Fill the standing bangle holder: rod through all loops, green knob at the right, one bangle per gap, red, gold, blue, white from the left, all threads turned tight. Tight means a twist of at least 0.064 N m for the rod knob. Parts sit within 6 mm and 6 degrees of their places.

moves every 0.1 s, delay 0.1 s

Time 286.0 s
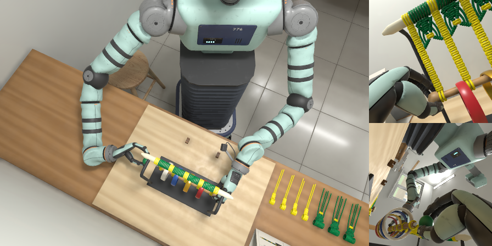C572 R464738297581505441557469576018t513523604i518553605m504555605e420712370 L527737266446573458514557581017t513476605i518446605m503446605e610729351

R502499500452500525500
R501499500452500525500
R501499500451500525500
R501498500452500524500
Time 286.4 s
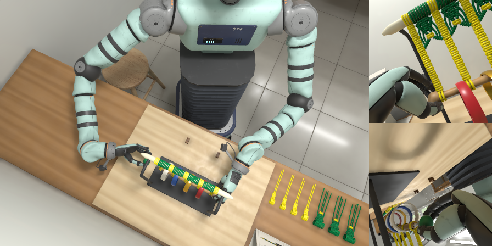C572 R464738296582491443553550568018t513523604i518553605m504555605e414706374 L527737266446573458514557581017t513476605i518446605m503446605e610729351

R501498500452500524500
R501498500452500524500t502510497m500496498
R501498500452500524500
R501498500451501524500
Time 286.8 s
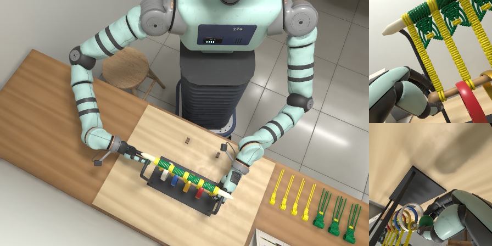C572 R465738296586483452529594520018t513523604i518553605m504555605e409705384 L527737266446573458514557581017t513476605i518446605m503446605e610729351

R501497500451501524500
R502497500451501523500
R502498500453501522500
R501498500458501520500
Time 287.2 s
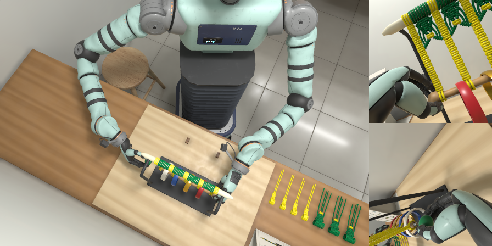C572 R465738295593485465494585448018t514523604i518553605m504555605e409712395 L527737266446573458514557581017t513476605i518446605m503446605e610729351

R501498501464501517500
R501499501474501512500
R501500501483500508500
R502500501491500503500
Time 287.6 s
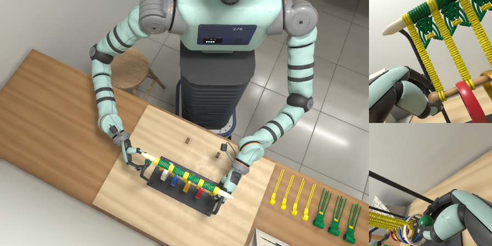C572 R465737295595494471475539411018t514523604i518553605m504555605e418727402 L527737266446573458514557581017t513476605i518446605m503446605e610729351

hold
hold
hold
R502497501
R505497499
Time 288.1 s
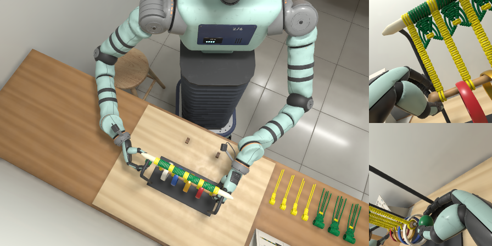C572 R466738295595494471475534409018t514523604i518553605m504555605e421730403 L527737266446573458514557581017t513476605i518446605m503446605e610729351

R507497498500501500500
R508497498
R508497498
R506497498
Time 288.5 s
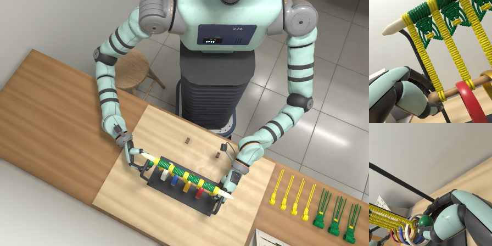C572 R468737294595494470474534410018t514523604i518553605m504555605e421730401 L527737266446573458514557581017t513476605i518446605m503446605e610729351

R504498499t500510498
R504498500
R503498500
R503498500
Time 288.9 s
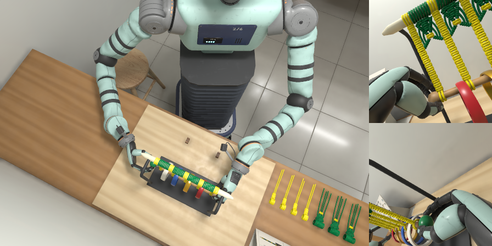C572 R470737293595494470474534410018t513523604i518553605m504555605e421730400 L527737266446573458514557581017t513476605i518446605m503446605e610729351

hold
R502498501
hold
hold
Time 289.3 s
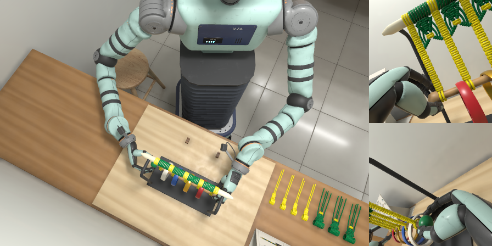C572 R471737293595494470474534410018t513523604i518553605m504555604e421730400 L527737266446573458514557581017t513476605i518446605m503446605e610729351

R502498501
R503498500t501512497m500496499
R503498500 Lt503482494i499510497
R503499500502500499500i499493498
R502499501511500495500
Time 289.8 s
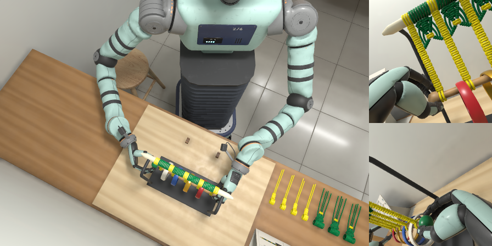C572 R472737292595494470474534410018t513523604i518553605m504555605e421730399 L527737266446573458514557581017t513476605i518446605m503446605e610729351

R501499501521500490500
R501499501534499483500
R501499502545499477500
R501500502549500476500
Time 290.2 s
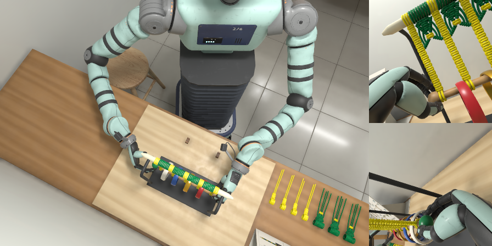C572 R472737292594488468483564425018t513523604i518553605m504555605e413719394 L527737266446573458514557581017t513476605i518446605m503446605e610729351

R501499502550500476500
R501498502550500475500
R501498502549500475500
R501498502549499475500
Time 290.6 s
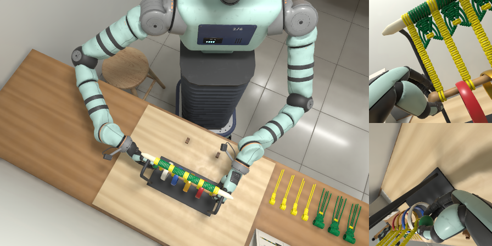C572 R472738292588482455516598491018t513523604i518553605m504555605e410707385 L527737266446573458514557581017t513476605i518446605m503446605e610729351

R502497502549499475500
R502497502549499475500
R501497502549499475500
R502497502548500475500
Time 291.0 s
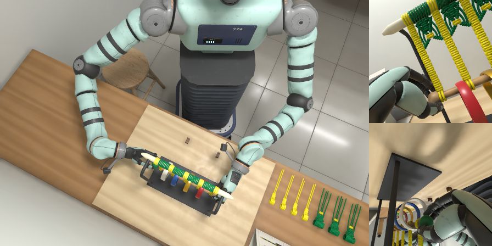C572 R472738292582488444549565558018t513524604i518553605m504555605e414706374 L527737266446573458514557581017t513476605i518446605m503446605e610729351

R502496502549500475500
R501496502549500475500
R501496501548500475500
R501497500548500474500
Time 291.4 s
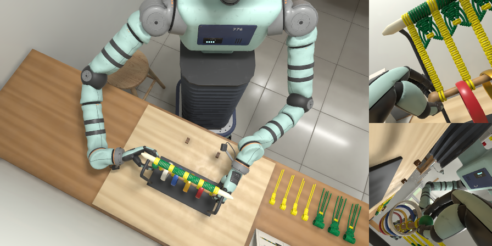C572 R472738293580503440560488579018t514524604i518554605m504555605e420710368 L527737266446573458514557581017t513476605i518446605m503446605e610729351

R501497500549501474500t499510497
R501497500549501475500
R500497500548501475500
R500498500549501474500e493504514
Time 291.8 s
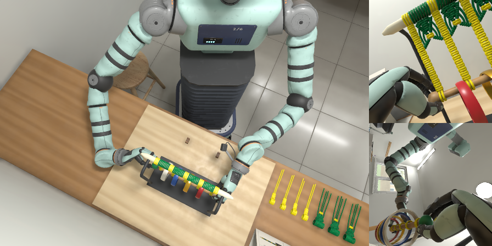C572 R472737293584515447541419542018t514524604i518554605m504555605e423716369 L527737266446573458514557581017t513476605i518446605m503446605e610729351

R500498500549500474500
R500498499549500475500
R499499499549501475500
R499499500549501475500
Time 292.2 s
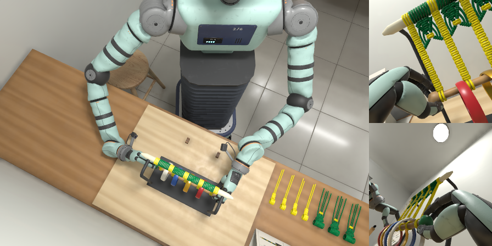C572 R472737293590517460505405471018t514524604i518553605m504555605e418716376 L527737266446573458514557581017t513476605i518446605m503446605e610729351

R500499499549500475500
R500500499550500474500
R500500500549501475500
R500500501549500476500
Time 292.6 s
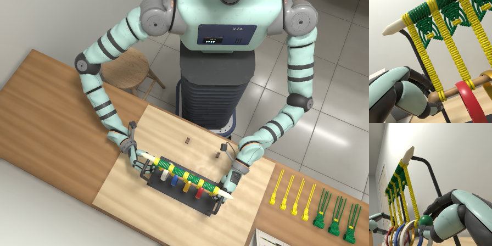C572 R472737292595507470476455414018t514523604i518553605m504555605e411708381 L527737266446573458514557581017t513476605i518446605m503446605e610729351

R500500501549500475500
R501500501549500475500
R501500501548500477500
R500500501539500481500t498511497
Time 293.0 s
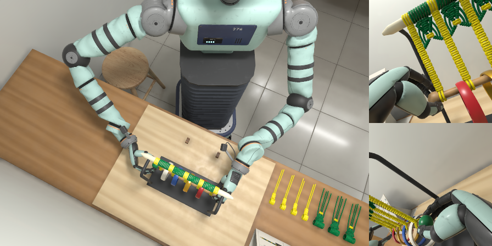C572 R472737292595494471473526407018t513524604i518553605m504555605e407693380 L527737266446573458514557581017t513476605i518446605m503446605e610729351

R501499502528500487500
R501498502515500494500
R500498502505500498500
hold
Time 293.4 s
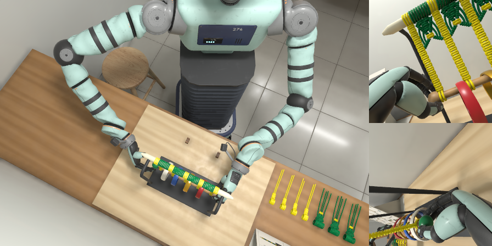C572 R472737292593487465486575435018t513524604i518553605m504555605e408681374 L527737266446573458514557581017t513476605i518446605m503446605e610729351

hold
hold
R500498502
R499498502
R499498503
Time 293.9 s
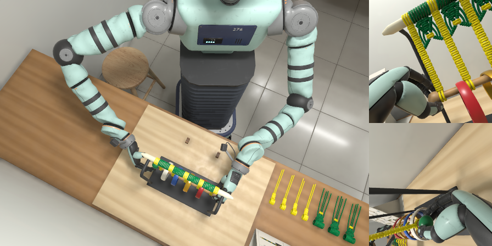C572 R472737292593487465487576436018t512524604i518553605m504555605e408680374 L527737266446573458514557581017t513476605i518446605m503446605e610729351

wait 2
Rt500508498i499494498
Rt500503499i500498499m500498499
Rt500499500i500501500m500501500
Rt500499500i500501500m500501500
Rt500498500i500502500m500502500
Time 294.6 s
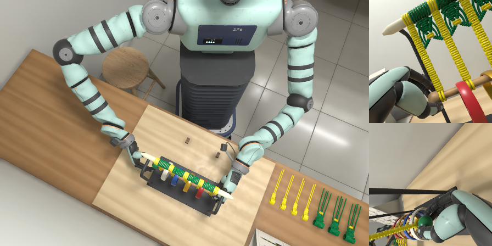C572 R471737292593487465486576436020t513523604i518554605m504556605e408680374 L527737266446573458514557581017t513476605i518446605m503446605e610729351

R501498501t500497500i500502500m500503500
Rt500494500i500507500m500505500
hold
hold
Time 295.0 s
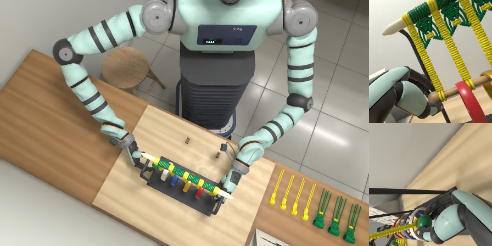C572 R471737293593487465487576436026t512520604i518558606m504560605e407680374 L527737266446573458514557581017t513476605i518446605m503446605e610729351

hold
R501498501498500501500i499500500
R501498501489500505500
R501498501478499511500
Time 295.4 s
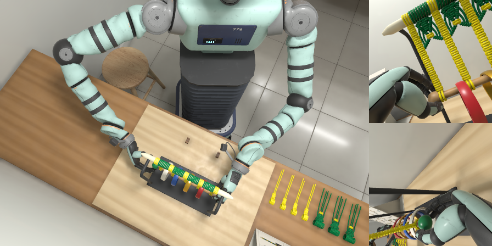C572 R471737292593487465486575435033t512517604i518563606m504562605e407681375 L527737266446573458514557581017t513476605i518446605m503446605e610729351

R501497501465499517500e499532513
R501497501455500522500
R500497502451501524500
R500497502450501525500
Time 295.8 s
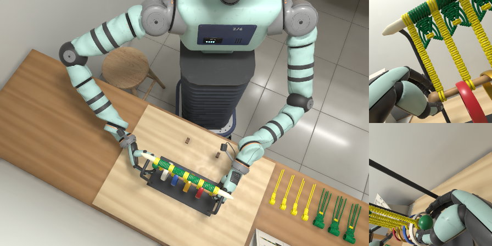C572 R472737292596495472474530408033t512517604i517562606m504562605e407693380 L527737266446573458514557581017t513476605i518446605m503446605e610729351

R501497502449501525500
R501498502449500524500
R502498502450500524500
R503498503450500525500
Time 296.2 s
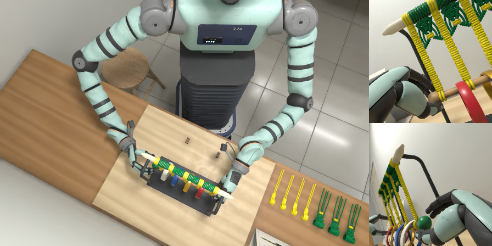C572 R471737293595509469478450417033t512517604i517562606m504562605e411709382 L527737266446573458514557581017t513476605i518446605m503446605e610729351

R502499503450500525500e518517483
R502499503450499525500
R502499502451499525500
R502499502451500525500
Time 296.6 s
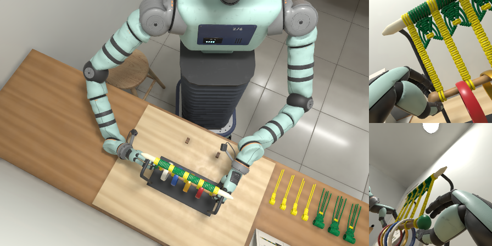C572 R472737293589517458508403477033t512517604i517562606m504562605e419717376 L527737266446573458514557581017t513476605i518446605m503446605e610729351

R502498502451500525500
R502499502451499526500
R502499501451499526500
R501498501451499526500
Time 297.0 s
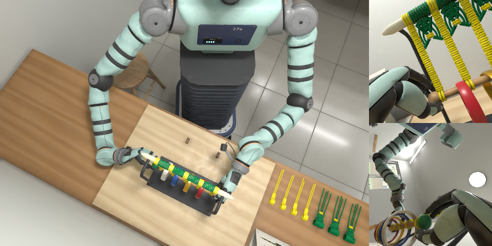C572 R472738293583513445543423547033t512517604i517562606m504562605e423717369 L527737266446573458514557581017t513476605i518446605m503446605e610729351

R501499501451500526500
R501499501450500526500
R500499501451500526500e486484506
R500499501451500525500
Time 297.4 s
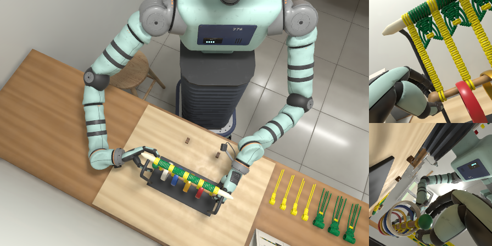C572 R472738293580500440560495580033t512517604i517562606m504562605e420711368 L527737266446573458514557581017t513476605i518446605m503446605e610729351

R500498501451500525500
R500498500451500526500
R500498500451500526500
R500498500451500525500
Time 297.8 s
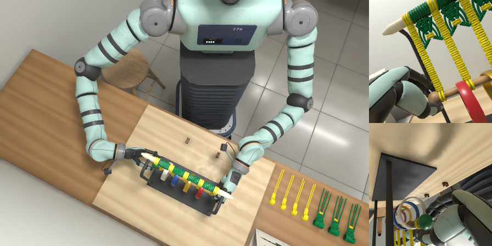C572 R472738292582488444550563559033t512517604i517562606m504562605e413706375 L527737266446573458514557581017t513476605i518446605m503446605e610729351

R500498500451500525500
R500498500452501524500
R500498500451501524500
R500497501451501524500
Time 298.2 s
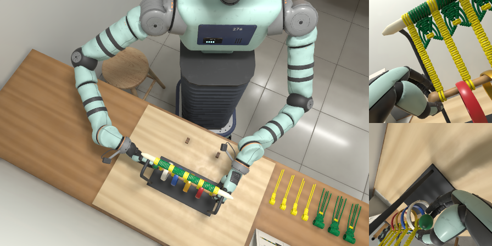C572 R472737292589483457512598485033t512517604i517562606m504562605e410707385 L527737266446573458514557581017t513476605i518446605m503446605e610729351

R500497501451501524500
R501498501453501523500
R501499501461501519500
R500499501472501513500
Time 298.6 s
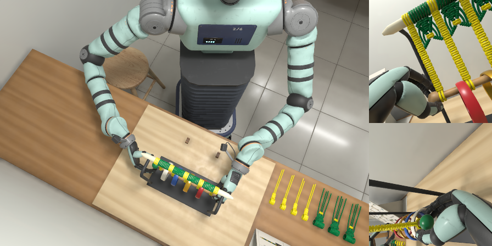C572 R472737292594490469480559422033t512517604i517562606m504562605e414720395 L527737266446573458514557581017t513476605i518446605m503446605e610729351

R500500501486501507500
R501500501496500501500
hold
hold
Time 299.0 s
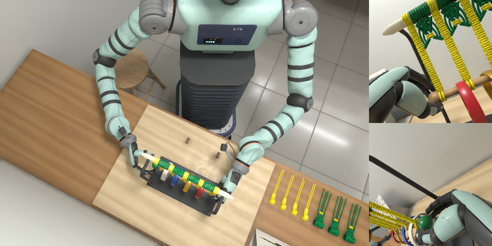C572 R472737292595494470474534410033t512517604i517562606m504562605e421729399 L527737266446573458514557581017t513476605i518446605m503446605e610729351

Rt500502501i500496500m500497500
Rt500508501i500494500m500491500
Rt500510500i500494500m500495500
Rt500506500i500494500m500494500
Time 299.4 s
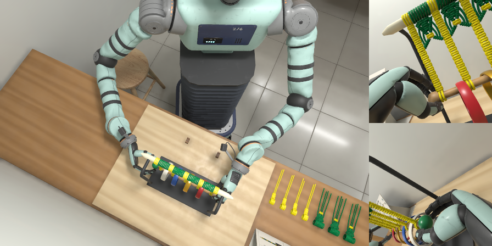C572 R472737292595494470474534410028t512519605i517559606m504559606e421730399 L527737266446573458514557581017t513476605i518446605m503446605e610729351

Rt500501499i500498499m500498499
Rt501505499i500496499m500496499
Rt501511497i500494498m500496498
Rt501514496i500493498m500495498
R500498502501500500500
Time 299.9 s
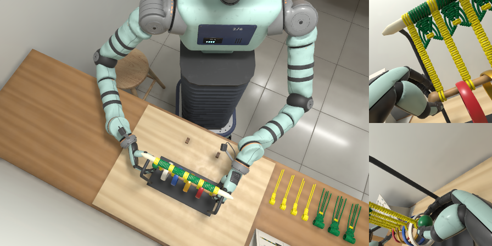C572 R472737292595494470474534410020t513523605i518555605m503556605e421730399 L527737266446573458514557581017t513476605i518446605m503446605e610729351

R501498502510500495500i500492498
R501498501521500489500
R501498501534500482500
R501499501545500477500
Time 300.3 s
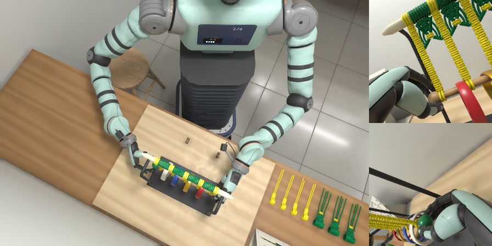C572 R472737292594489468480557420019t512524604i518555605m503555605e416724397 L527737266446573458514557581017t513476605i518446605m503446605e610729351

R501500502549499476500
R501499502550499476500
R501498502550500475500
R501498502550500475500
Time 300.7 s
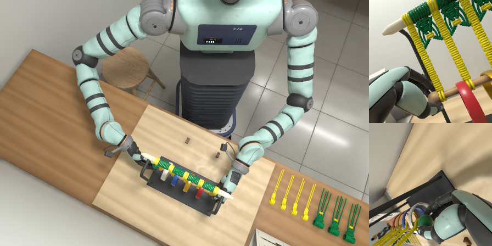C572 R472738292589482457510598481019t512524604i518555605m503555605e410709387 L527737266446573458514557581017t513476605i518446605m503446605e610729351

R501498502549499475500
R502497502549499474500
R502497502549499474500
R502497502549499474500t503512497
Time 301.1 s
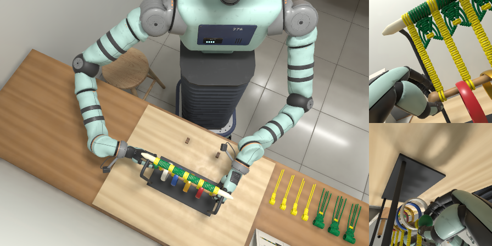C572 R472738292582487444546573550019t512524604i518555605m503555605e412706377 L527737266446573458514557581017t513476605i518446605m503446605e610729351

R502497502549499475500
R502496502549499475500
R502496502549500474500
R501497501548500475500
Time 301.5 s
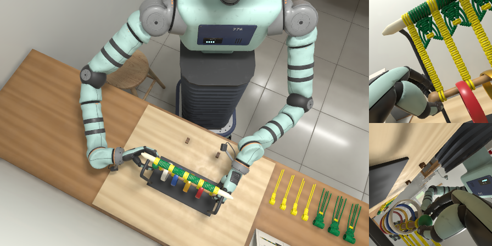C572 R472738293580501440560498580019t513524604i518555605m503555605e419709368 L527737266446573458514557581017t513476605i518446605m503446605e610729351

R501497501548500475500
R501497501548501475500
R501497501549501474500
R501497501549500474500
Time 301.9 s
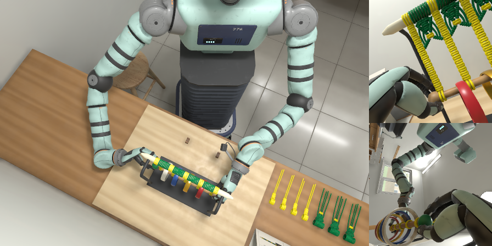C572 R472737293583513445545425549019t513524604i518556605m503555605e423715368 L527737266446573458514557581017t513476605i518446605m503446605e610729351

R501497501549500475500
R501498501549500475500e489499516
R501498500548500474500
R501498500549501475500
